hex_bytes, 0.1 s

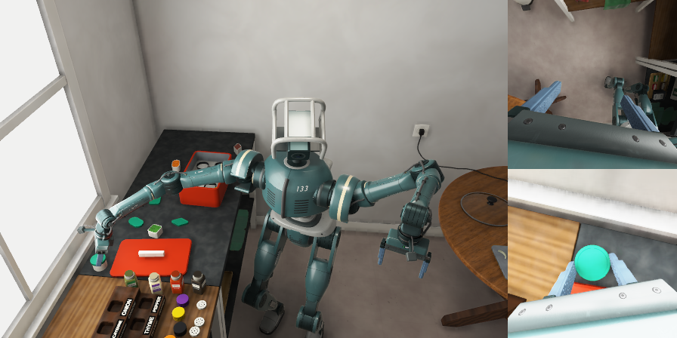R -681 1297 1196, -33 93 -12, -33 0 94, 60. L 424 983 851, 0 100 0, -89 0 45, 110. Base. Camera 1351, -1 58 81, 100 2 0

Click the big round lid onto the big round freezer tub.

7F680181A80B7FE7E28AB800800800800800800000800800800
